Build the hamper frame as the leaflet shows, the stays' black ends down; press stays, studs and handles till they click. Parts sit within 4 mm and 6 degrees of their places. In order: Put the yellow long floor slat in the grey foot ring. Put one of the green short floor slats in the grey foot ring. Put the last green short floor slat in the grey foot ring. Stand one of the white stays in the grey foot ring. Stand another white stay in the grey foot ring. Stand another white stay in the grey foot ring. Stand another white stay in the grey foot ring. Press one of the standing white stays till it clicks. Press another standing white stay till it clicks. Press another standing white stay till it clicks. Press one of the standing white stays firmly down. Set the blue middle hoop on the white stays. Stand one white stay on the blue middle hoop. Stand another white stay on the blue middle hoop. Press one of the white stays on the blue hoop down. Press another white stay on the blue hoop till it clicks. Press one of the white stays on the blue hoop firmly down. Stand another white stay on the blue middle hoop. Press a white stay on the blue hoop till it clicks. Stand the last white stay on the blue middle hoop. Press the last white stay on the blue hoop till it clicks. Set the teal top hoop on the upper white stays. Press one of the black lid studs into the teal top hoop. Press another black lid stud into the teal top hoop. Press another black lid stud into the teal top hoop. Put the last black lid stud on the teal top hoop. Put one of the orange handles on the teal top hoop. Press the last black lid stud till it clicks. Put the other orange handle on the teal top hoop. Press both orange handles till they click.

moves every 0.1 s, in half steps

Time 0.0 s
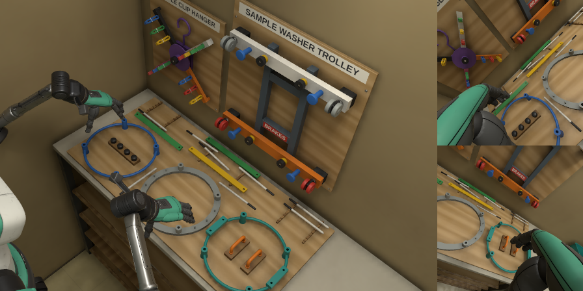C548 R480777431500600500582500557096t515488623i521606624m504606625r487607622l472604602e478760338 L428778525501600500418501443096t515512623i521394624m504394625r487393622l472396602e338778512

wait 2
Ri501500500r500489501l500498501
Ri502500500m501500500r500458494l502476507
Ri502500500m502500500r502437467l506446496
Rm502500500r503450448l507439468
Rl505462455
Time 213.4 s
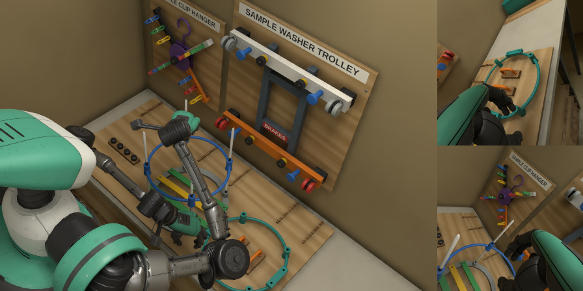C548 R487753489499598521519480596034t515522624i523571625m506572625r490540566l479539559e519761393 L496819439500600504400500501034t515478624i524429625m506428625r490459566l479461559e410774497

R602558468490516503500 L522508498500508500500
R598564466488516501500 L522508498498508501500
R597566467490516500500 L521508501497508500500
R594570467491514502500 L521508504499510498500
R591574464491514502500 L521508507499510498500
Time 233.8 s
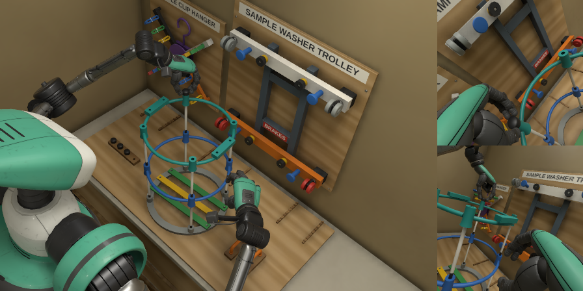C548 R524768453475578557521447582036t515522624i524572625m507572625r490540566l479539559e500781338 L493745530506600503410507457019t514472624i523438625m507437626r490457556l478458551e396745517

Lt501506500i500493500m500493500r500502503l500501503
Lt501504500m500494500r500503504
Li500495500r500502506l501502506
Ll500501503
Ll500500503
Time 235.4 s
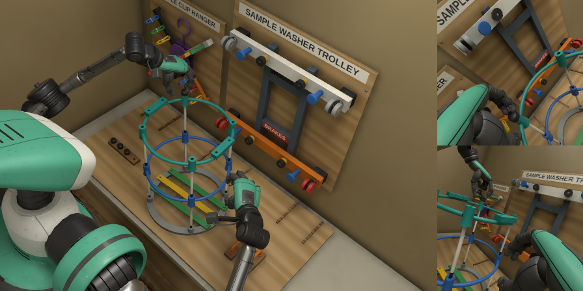C548 R524768452475578558521446582036t515522624i524572625m507572625r490540566l479539559e500781338 L488744528510599504411511457033t515476624i524430625m506427624r490460566l478461560e391747518

Lm500507502
Lm500508502
Lm500509501
L498516501496500508500t500502500i500497500m500506502
L499482498497502502500
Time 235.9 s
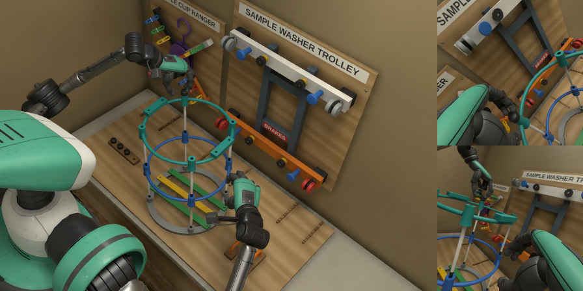C548 R524768452475578558521446582036t515522624i524572625m507572625r490540566l479539559e500781338 L488743528510599505411511457032t515476624i524430626m506428625r490460566l478461560e391747518

L481468508498502494500e484488505
L446480525495500484500m501502499e435508508
L420522535492498481500m501497499e397534502
L419566533492494483500m500496499e380546490
L429594530491490489500m500496500
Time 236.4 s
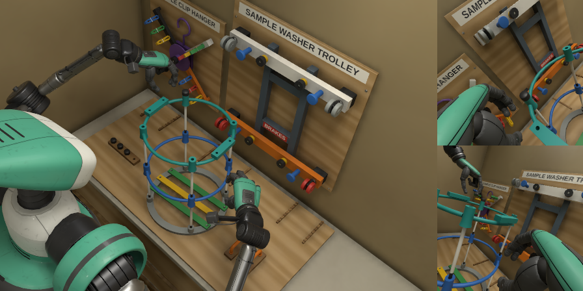C548 R524768453475578557521446582036t515522624i524572625m507572625r490540566l479539559e500781338 L474746534522597500413520455034t514478624i524428626m507430625r490460566l478461560e371752518

L443608524492488493500m500498500
L451612518495486497500
L456614515496484501500
L454616513495480504500
L454616513497478505500
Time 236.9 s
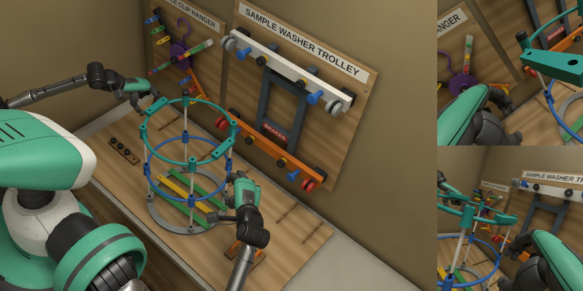C548 R524768453475578557521447582036t515522624i524572625m507572625r490540566l479539559e500781338 L460777539525597498421519441035t514478624i524428626m507428626r490460566l478461560e347756510

L457616513498476507500
L457616513499474508500
L454614513499470511500
L453614511500466513500
L451612513502464516500
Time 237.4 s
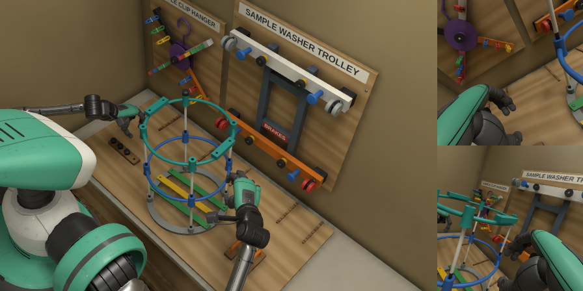C548 R524768453475578557521447582036t515522624i524572625m507572625r490540566l479539559e500781338 L447809543517599502438512422035t514478624i524428626m507428626r490460566l478461560e340760505

L448608515504462518500
L456596515502468516500
L471574512503480510500
L488546507502490506500
L496520501
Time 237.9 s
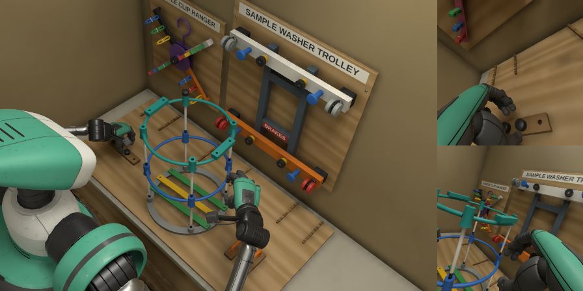C548 R524768453475578557521447582036t515522624i524572625m507572625r490540566l479539559e500781338 L437832546505600506457508410035t514478624i524428626m507428625r490460566l478461560e342770500

hold
L500498500
hold
hold
L501512502e504500502
L501524502
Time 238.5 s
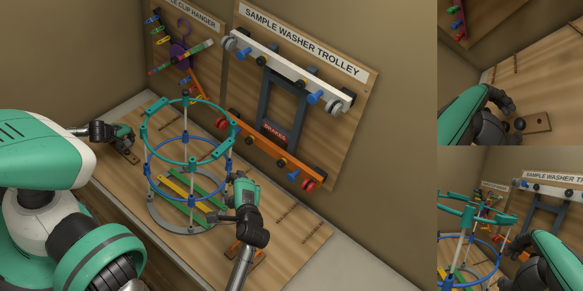C548 R524768453475578557521447582036t515522624i524572625m507572625r490540566l479539559e500781338 L437833546505600507457508410035t514478624i524428626m507428625r490460566l478461560e342770500

L501526502501498502500
L501524502
L500514500
hold
L500500500
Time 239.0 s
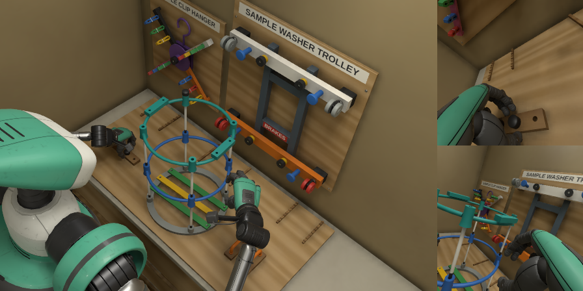C548 R524768453475578557521447582036t515522624i524572625m507572625r490540566l479539559e500781338 L438838547504600507457508410035t514478624i524428626m507428625r490460566l478461560e344772499

hold
Lt501497500i500504500m500503500
Lt501492500i500509500m500509500
Lt500488500i500513500m500512500
Lt500489500i500506500m500508500
Lt500497500i500506500m500506500
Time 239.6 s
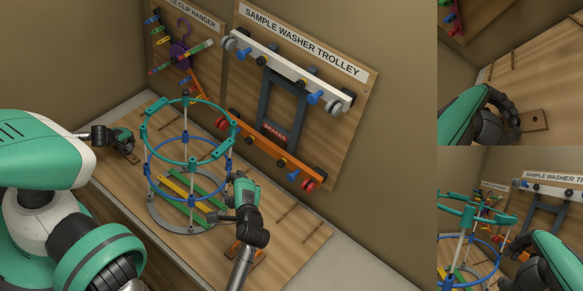C548 R524768453475578557521447582036t515522624i524572625m507572625r490540566l479539559e500781338 L438838547504600507457508410017t515470625i524438626m507438626r490460566l478461560e344772499

Lt501497498i500504498m500503498
Lt501489496i499508497m499507496r500500498l500500498
Lt502479492i498509496m499509495r500500497l501500497
Lt502478493i498509497
Lm500509496r500500497l501499497
